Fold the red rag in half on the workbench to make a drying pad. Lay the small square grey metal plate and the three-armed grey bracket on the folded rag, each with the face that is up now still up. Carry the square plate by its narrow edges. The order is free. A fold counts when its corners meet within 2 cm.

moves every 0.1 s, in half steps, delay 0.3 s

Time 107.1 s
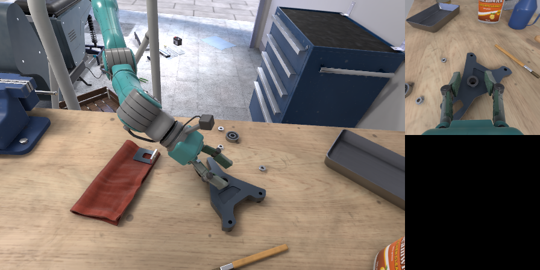C543 R525606334582553477473500404051

hold
hold
R498496502500500500460
R498496502500500500460
R498496502500500500464
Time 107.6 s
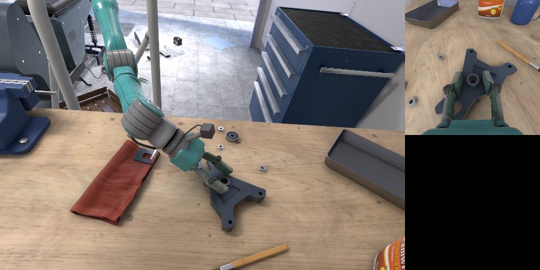C543 R526610334582553477473500404044

R500496502
R500494502
R500482502
R499468504
R495456503498500500500
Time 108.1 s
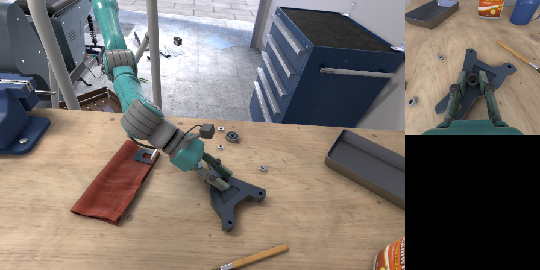C543 R526610334582553477473500404027

R491452503
R487456502
R485462503
R489476504
hold
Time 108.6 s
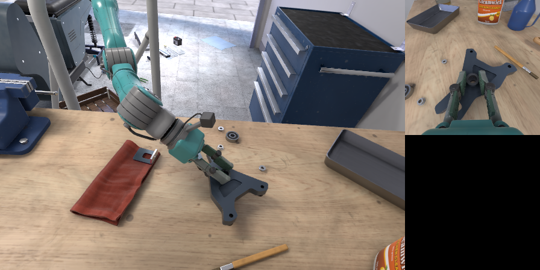C543 R525602334582553477473500404027

hold
hold
R477490502500506500500
R455486502500512500500
R435482502500518500500
R422480502500522500500
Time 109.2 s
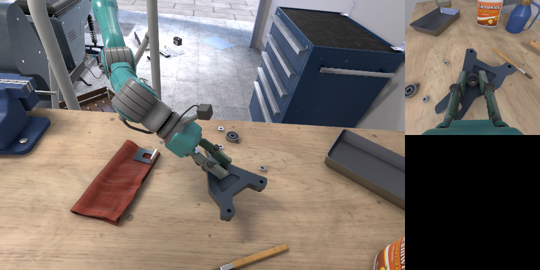C543 R523598334582553477473500404027

R416482503500524500500
R416486503500526500500
R416490503500526500500
R416492503502524502500
R414496503502524502500
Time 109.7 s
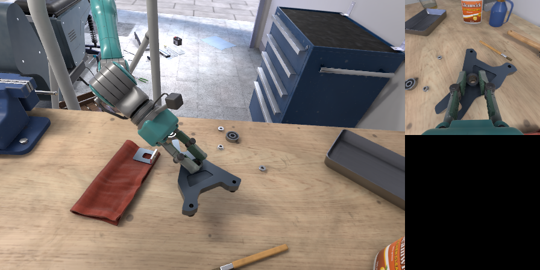C543 R506595334576554463456500410027

R414496501500526500500
R414498501500526500500
R414498503498526500500
R414498503496526499500
R416500501496524497500
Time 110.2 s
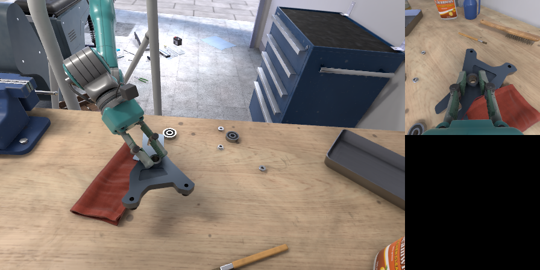C543 R483594334564555446436500423027

R433514502498520498500
R449528501498516498500
R475538502
R491540503
R497532504
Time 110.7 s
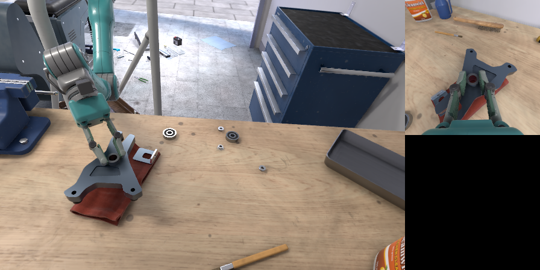C543 R461596334551554433420500440027

R497524504
R500516502
R500514502500500500521
R499506504
hold
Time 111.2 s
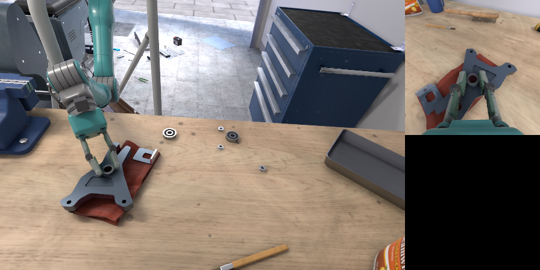C543 R458606334549553431418500442027

R500500502
hold
hold
hold
hold
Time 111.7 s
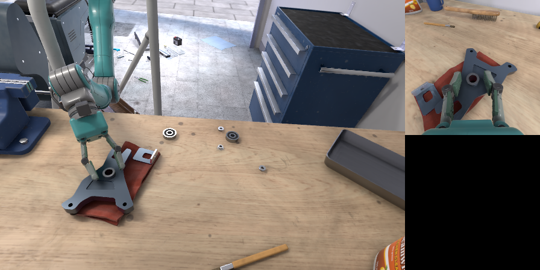C543 R458608334549553431418500442048

hold
R499476504500500500503
R499452506500500500508
R496432513
R491422525500500500512
R487416540
R485420550
R488436545
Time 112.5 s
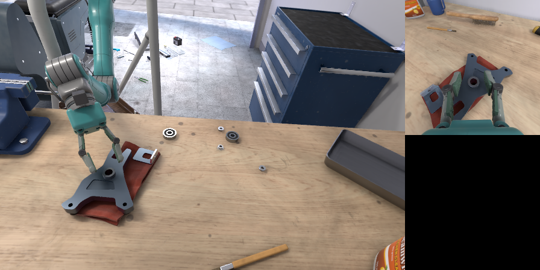C543 R458600335549553431418500442052

R490456533
R495476517
R499490506500500500503
hold
hold
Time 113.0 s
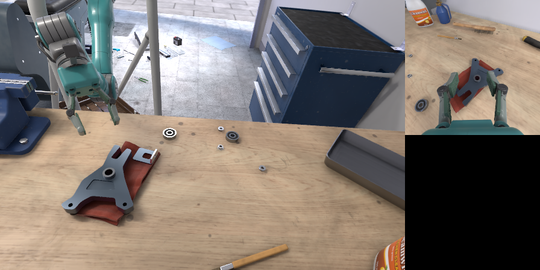C543 R454582346549553431418500443060

hold
hold
hold
hold
hold
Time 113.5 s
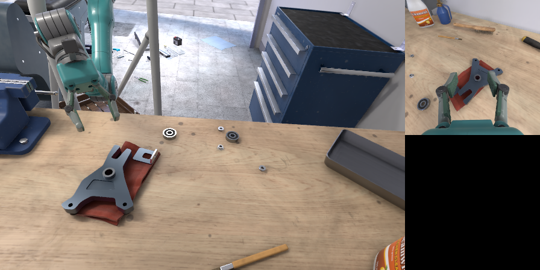C543 R454581346549553431418500443063

hold
hold
hold
hold
hold
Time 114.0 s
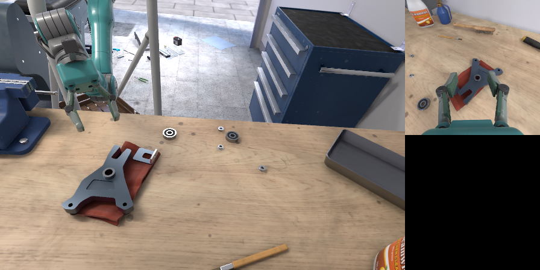C543 R454581346549553431418500443063

hold
hold
hold
hold
hold
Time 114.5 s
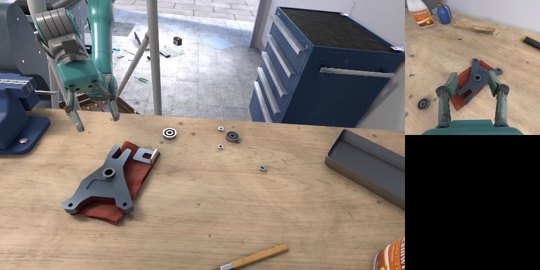C543 R454581346549553431418500443063

done
